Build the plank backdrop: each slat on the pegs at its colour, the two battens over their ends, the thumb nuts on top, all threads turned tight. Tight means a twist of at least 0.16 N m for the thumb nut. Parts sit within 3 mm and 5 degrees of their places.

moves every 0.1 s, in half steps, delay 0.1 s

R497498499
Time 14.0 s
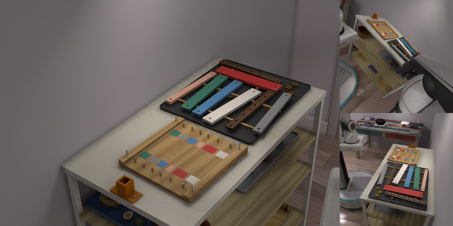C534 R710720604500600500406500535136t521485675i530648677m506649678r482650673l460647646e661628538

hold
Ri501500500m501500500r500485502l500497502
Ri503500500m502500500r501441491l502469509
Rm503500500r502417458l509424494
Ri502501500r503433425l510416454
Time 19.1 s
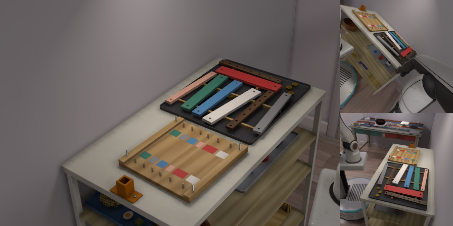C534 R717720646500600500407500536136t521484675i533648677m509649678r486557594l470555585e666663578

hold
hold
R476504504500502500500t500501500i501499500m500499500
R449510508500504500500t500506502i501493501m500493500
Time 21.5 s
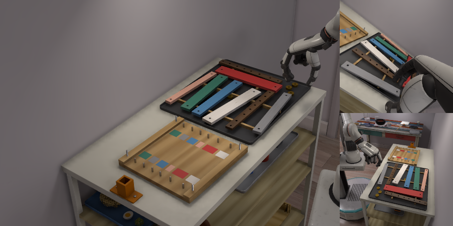C534 R607744665500600499421501561057t521527676i533606678m509606678r486557594l469555584e639658548

R395520519503508503500
R395520519503508503500
R395520519503508503500
R397520518503508503500
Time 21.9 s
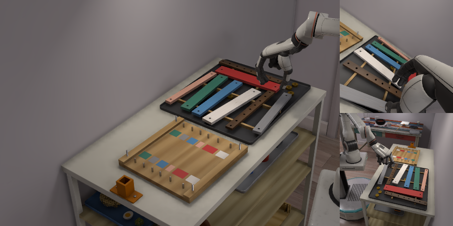C534 R584749670501600499425501566058t521527676i533606678m509606678r486557594l469555584e640658554

R397520518503508503500
R397522518503508503500
R408520518503508503500
R418522516503508503500
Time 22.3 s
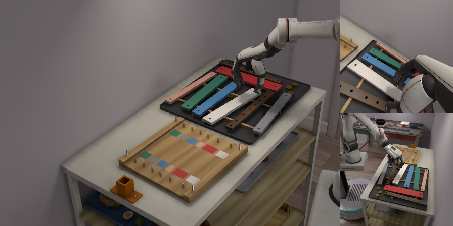C534 R562754674500600500429500570058t521527676i533606678m509606678r486557594l469555584e636658565

R434528512
R450536510
R473538507
R492534501
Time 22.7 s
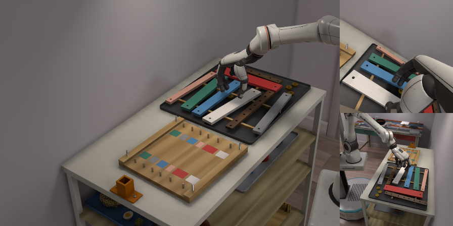C534 R548761676500600500431500572058t521527676i533606678m509606678r486557594l469555584e629659573

R502520499
hold
hold
hold
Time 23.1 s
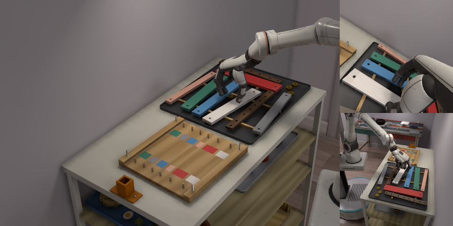C534 R548764676499600501431499572058t521527676i533606678m509606678r486557594l469555584e628660575

hold
hold
R502498499
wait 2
R505514496
R509528494501498502500
R509534496
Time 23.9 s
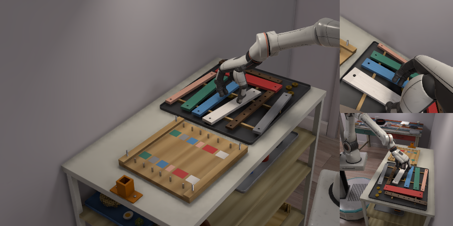C534 R549767676499600501431499572058t521527676i533606678m509606678r486557594l469555584e628660575

R507530497
R503526497
R502520499
R502512499
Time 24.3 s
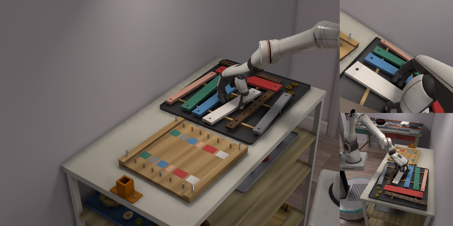C534 R550773675498600501430498572058t521527676i533606678m509606678r486557594l469555584e627660577

hold
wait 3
Rt500506500i500495500m500495500
Rt500511500i500490500m500489500
Rt500501500i500501500m500499500
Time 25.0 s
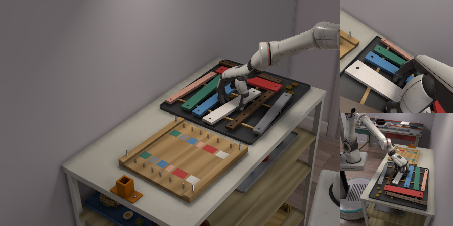C534 R550774675498600501430498572055t522528676i533605678m509605678r486557594l469555584e627661578

Rt500505499i500499500m500499499r500500498l501501499
Rt501511498i500497499m500497498r500500496l501501496
Rt501515497i500492499m500493498r500500496
Rr500500496l501501496
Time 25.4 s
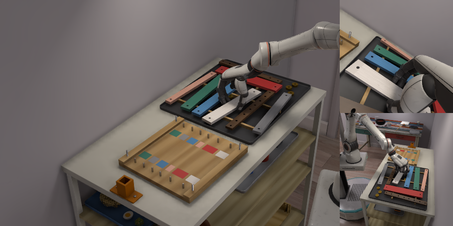C534 R550774675498600501430498572045t522535676i533601678m509601677r486557592l470556583e627661578

Ri499493499m499492499r500500496l501501497
Rr500501496l501501497
Rr500501496l500501497
Rt501513498r500501496l500501497
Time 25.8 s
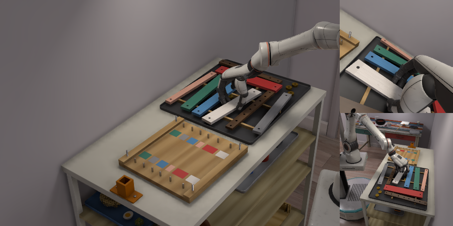C534 R550774675498600501430498572043t522535676i533600678m509600678r486557587l470557578e627661578

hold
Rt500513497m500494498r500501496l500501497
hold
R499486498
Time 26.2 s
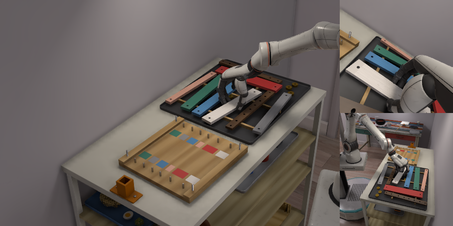C534 R550774675498600501430498572043t522535676i533600678m509599678r486558582l469558574e627661577

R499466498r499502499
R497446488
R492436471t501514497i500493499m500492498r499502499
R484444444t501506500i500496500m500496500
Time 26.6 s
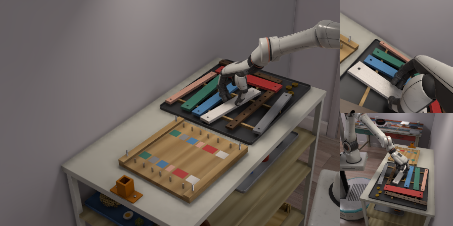C534 R550768674498600501430498572028t522545674i533595677m509594676r486560580l469559573e628660574

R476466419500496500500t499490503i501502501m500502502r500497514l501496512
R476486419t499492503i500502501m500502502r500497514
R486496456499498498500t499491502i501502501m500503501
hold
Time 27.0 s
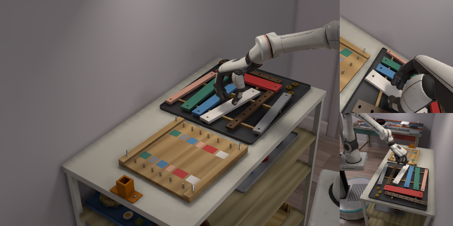C534 R545760660498600502429497571031t521542676i533594678m509594678r486557591l470555583e634658564

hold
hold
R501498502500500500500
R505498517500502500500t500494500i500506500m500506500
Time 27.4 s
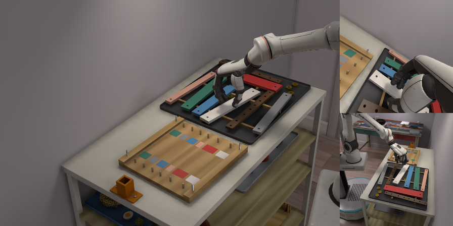C534 R544760658499600502429498570035t521539676i534595678m509595678r486557594l470555585e634658564

R510500535500504500500t500488500i500511500m500511500
R514502557500506500500
R518506570500506500500
R515518563
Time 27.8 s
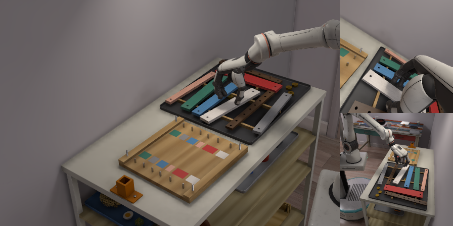C534 R546760666499600502431498572054t521529676i534604678m509605678r486557594l470555585e632658567

R512528545501504502500
R507530523
R502526506
R501516497
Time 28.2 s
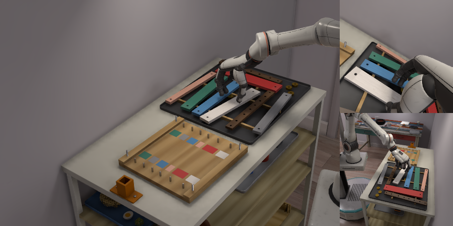C534 R549766677498600501433498574057t521527676i534606678m509606678r486557594l470555585e628660576

R501504497
hold
hold
R502508499
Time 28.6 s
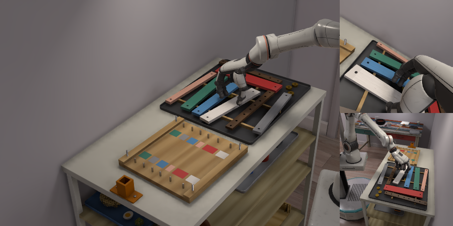C534 R549767676498600501433498574057t521527676i534606678m509606678r486557594l470555585e628660576

R502520499499498498500
R502524499
R501520497
R501518497
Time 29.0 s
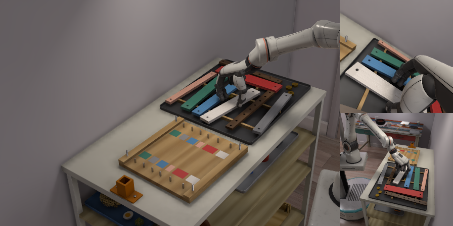C534 R549771676499600501432499574057t521527676i534606678m509606678r486557594l470555585e627660577

R502514499
R502508499
hold
hold
